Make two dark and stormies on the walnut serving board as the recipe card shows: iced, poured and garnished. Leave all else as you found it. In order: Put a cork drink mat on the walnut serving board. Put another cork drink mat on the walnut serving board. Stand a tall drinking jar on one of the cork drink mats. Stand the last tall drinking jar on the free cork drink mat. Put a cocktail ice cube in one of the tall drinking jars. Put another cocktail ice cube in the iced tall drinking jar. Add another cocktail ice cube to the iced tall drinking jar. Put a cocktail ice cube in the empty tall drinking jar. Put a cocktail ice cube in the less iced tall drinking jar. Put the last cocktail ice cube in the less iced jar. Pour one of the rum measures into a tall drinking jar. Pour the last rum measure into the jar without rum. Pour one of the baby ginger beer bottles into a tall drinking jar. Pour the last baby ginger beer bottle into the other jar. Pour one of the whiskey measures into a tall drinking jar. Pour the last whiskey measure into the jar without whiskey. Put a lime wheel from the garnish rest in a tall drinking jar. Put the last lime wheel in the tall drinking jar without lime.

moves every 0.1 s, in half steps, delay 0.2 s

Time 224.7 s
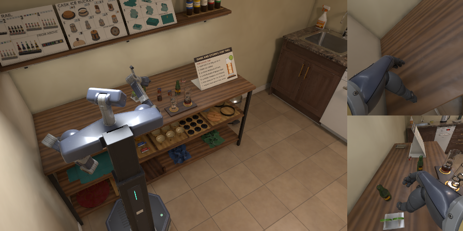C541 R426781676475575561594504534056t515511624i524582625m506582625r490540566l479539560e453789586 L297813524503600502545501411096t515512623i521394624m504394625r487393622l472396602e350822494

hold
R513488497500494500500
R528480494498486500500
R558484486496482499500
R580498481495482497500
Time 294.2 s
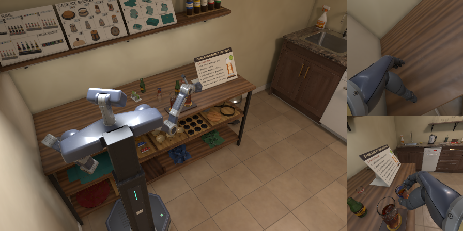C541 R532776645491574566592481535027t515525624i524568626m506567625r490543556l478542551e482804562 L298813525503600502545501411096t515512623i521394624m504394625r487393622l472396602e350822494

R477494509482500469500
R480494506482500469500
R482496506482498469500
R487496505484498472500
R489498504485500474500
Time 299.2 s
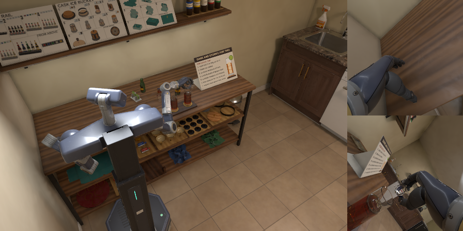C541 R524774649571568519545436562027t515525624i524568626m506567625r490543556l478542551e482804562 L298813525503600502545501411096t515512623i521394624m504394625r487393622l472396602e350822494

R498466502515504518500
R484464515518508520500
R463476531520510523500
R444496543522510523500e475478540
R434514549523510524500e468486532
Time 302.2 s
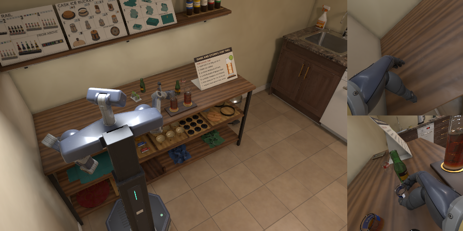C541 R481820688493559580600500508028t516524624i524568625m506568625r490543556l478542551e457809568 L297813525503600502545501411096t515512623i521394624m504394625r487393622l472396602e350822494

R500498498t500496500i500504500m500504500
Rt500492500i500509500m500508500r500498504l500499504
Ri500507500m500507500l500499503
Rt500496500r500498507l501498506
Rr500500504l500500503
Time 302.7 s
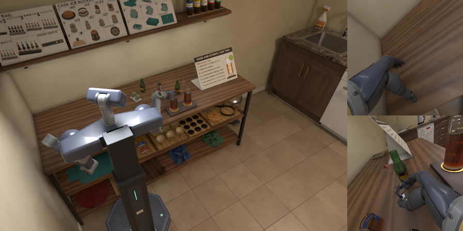C541 R481820688493559580600500508042t515518624i524576626m506575625r490542558l478541553e457809568 L297813525503600502545501411096t515512623i521394624m504394625r487393622l472396602e350822494

Rm500501500r500500504l500500503
Rl500500502
Rr500500502
Rr500500502
Rl501500501
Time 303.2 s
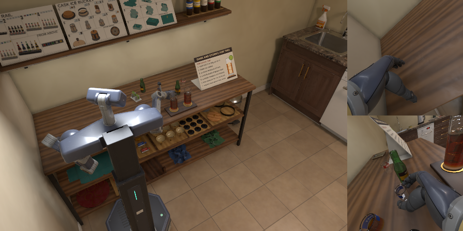C541 R481820688493559580600500508048t515515624i524578626m506578625r490541564l478540558e457809569 L297813525503600502545501411096t515512623i521394624m504394625r487393622l472396602e350822494

R501496494r500499501
R502486480
R501474466l500499501
R502462451
R502458445
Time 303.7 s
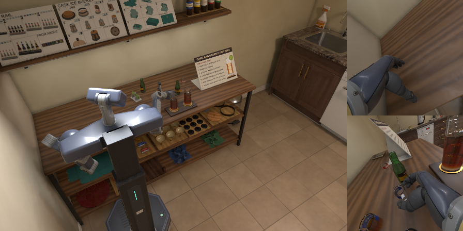C541 R481818686494559580600500508048t515515624i524578626m506578625r490540566l479540559e457810567 L297813525503600502545501411096t515512623i521394624m504394625r487393622l472396602e350822494

R491460465492490498500
R477464495484480497500
R462468524479476493500
R450476540477474493500
R450478542477474493500
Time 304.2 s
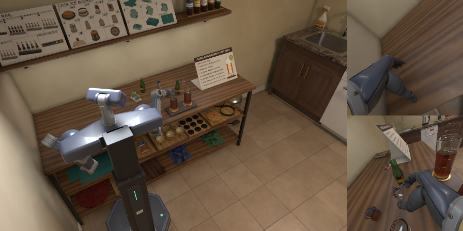C541 R478809679487565575598499518048t515515624i524578626m506578625r490540566l479539560e458812564 L297813524503600502545501411096t515512623i521394624m504394625r487393622l472396602e350822494

R453478537475474492500e506448555
R458482534475474492500
R463492531477476491500
R467506528481480494500
R476516523487486495500
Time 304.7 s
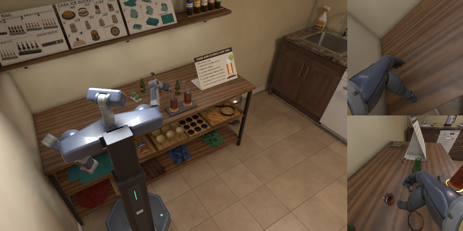C541 R465805689477581553591499541048t515515624i524578626m506578625r490540566l479539560e459799578 L297813524503600502545501411096t515512623i521394624m504394625r487393622l472396602e350822494

R487512512493494496500
R496502501498498500500
hold
hold
R494514507
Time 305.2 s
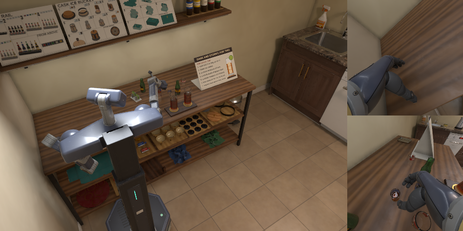C541 R460808693475587543587500549048t515515624i524578626m506578625r490540566l479539560e457792584 L297813525503600502545501411096t515512623i521394624m504394625r487393622l472396602e350822494

R490530516
R487540520
R487542520
R488536516
R492524510
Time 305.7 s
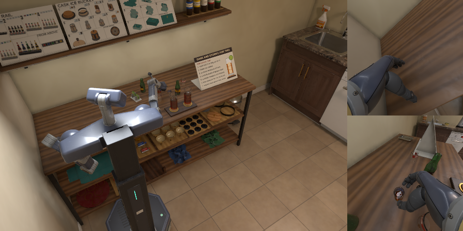C541 R458815697475587543587500549048t515515624i524578626m506578625r490540566l479539560e456791585 L297813525503600502545501411096t515512623i521394624m504394625r487393622l472396602e350822494

hold
R500500498
hold
Rt500504500i500495500m500496500
Rt500505500i500494500
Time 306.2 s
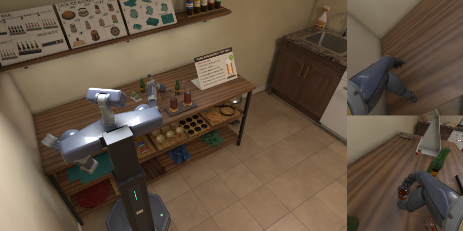C541 R457820699475587544587500549048t515515624i524578626m506578625r490540566l479539560e454790586 L297813524503600502545501411096t515512623i521394624m504394625r487393622l472396602e350822494

Rm500496500
Rt500504500i500494500m500496500
Rt500504500i500494500m500496500
Ri500494500m500496500
Rt500504500i500494500m500496500
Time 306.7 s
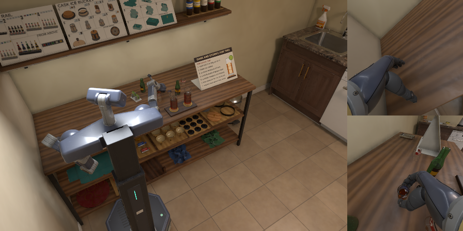C541 R457820699475587544587500549036t515521624i524571626m506573625r490540566l479539560e454790586 L297813525503600502545501411096t515512623i521394624m504394625r487393622l472396602e350822494

Rt500504500i500499499m500496500
Rt500499500m500496500
Ri499500499m500496500
Rt500502500m500501500
Rt500512498i499496499m500498499r500500499l500500499
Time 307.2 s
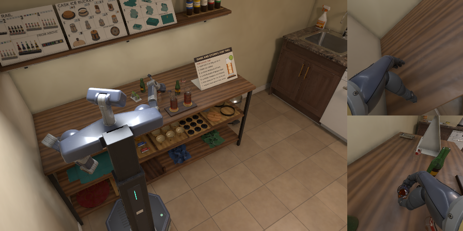C541 R457820699475587544587500549030t515522625i524568625m506567625r490540566l479539560e454790586 L297813525503600502545501411096t515512623i521394624m504394625r487393622l472396602e350822494

Rt501519496i499492499m500495498r500500497l501500497
Rt501515497i499493499
Rt501515496i499491498m500493497r500500497l501501497
Ri499490497m500492497r500500497l501501497
Rt502517495i499489497m500491497
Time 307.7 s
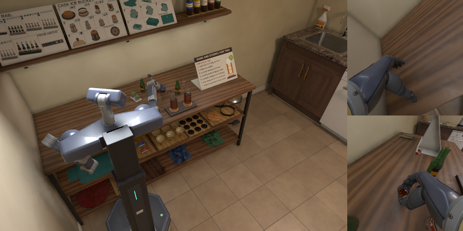C541 R457820699475587544587500549027t515525624i524568626m506567625r490540563l479539557e454790586 L297813524503600502545501411096t515512623i521394624m504394625r487393622l472396602e350822494

Rr500500497l500500498
Rt502518496r500500497l500500498
R498494498t502519495l500500498
R498482498r499501498l500501498
R500464498t502520494i498489497
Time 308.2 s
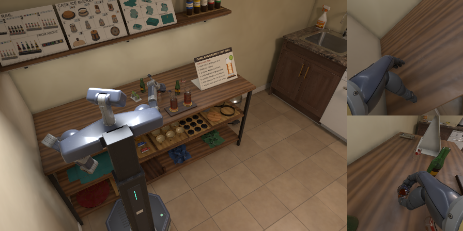C541 R457820699475587544587500549027t515525624i524567625m506566625r491540559l479540553e454790586 L297813525503600502545501411096t515512623i521394624m504394625r487393622l472396602e350822494

R504448493500492500500m500491497r499501499l500501499
R507442485500484500500t503522494r500501499l500501499
R521452468500476500500t503523493i498488496m500490496
R533466452500470500500r500501499l500501499
R549474437500466500500r500501499e549538464
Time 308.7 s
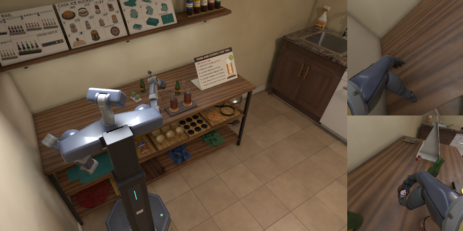C541 R458809698472587541583500556026t515525624i524567625m506566625r490541557l478541552e456789586 L297813525503600502545501411096t515512623i521394624m504394625r487393622l472396602e350822494

R556474430500464500500i498488497
R562472430500462500500
R566464433500462500500
R571456438500462500500
R572450444500462500500
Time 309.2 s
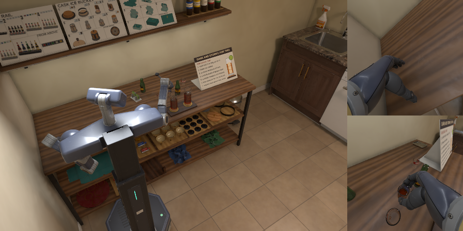C541 R472801680461587530561500579026t516525624i524567625m507566625r490542556l478542551e468798577 L298813524503600502545501411096t515512623i521394624m504394625r487393622l472396602e350822494

R573442448500462502500
R574438453500462502500
R573432459500462500500
R568432462500464500500
R554438461500468500500
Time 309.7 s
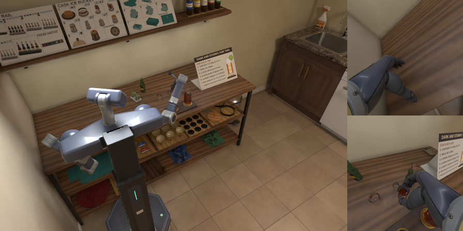C541 R492787666452587515529500596026t516525624i524567625m507566625r490542556l478542551e482791576 L298813525503600502545501411096t515512623i521394624m504394625r487393622l472396602e350822494

R539448461500472500500
R518464465500478500500
R501480467500484500500
R495492478
hold
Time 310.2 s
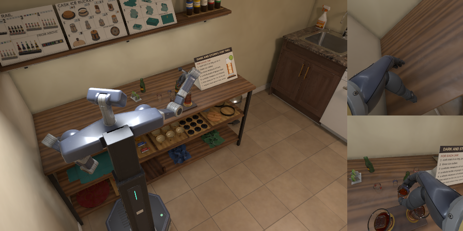C541 R502774656450586502503500600026t516525624i524567625m507566625r490542556l478542551e493774577 L298813524503600502545501411096t515512623i521394624m504394625r487393622l472396602e350822494

hold
hold
hold
hold
hold
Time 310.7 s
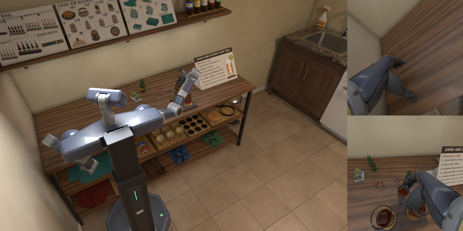C541 R502774655450586501501500600026t516525624i524567625m507566625r490542556l478542551e493775577 L298813525503600502545501411096t515512623i521394624m504394625r487393622l472396602e350822494

hold
R498496491505498497500
R493496486512498492500
R490496481517500489500e496542481
R487496477521500488500
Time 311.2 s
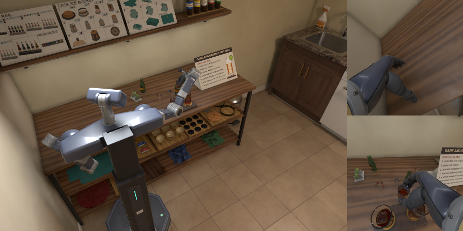C541 R502774654451587503501497600026t516525624i524567625m507566625r490542556l478542551e493775577 L298813525503600502545501411096t515512623i521394624m504394625r487393622l472396602e350822494

R486494472526500485500
R484496470531500482500
R484496472532500483500
R484498472531498482500
R485498474531498482500
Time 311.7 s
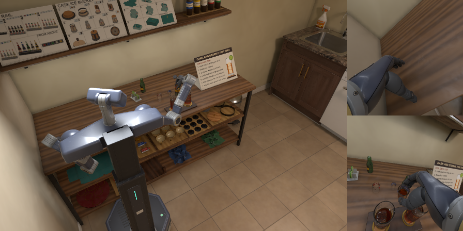C541 R498773649464590524499474596026t516525624i524567625m507566625r490542556l478542551e490790570 L298813525503600502545501411096t515512623i521394624m504394625r487393622l472396602e350822494

R487498477531500482500
R488498479530500484500t503523493i498487496m499490497r500501500
R490500481530498484500
R491500484528500484500
R492500488526500485500
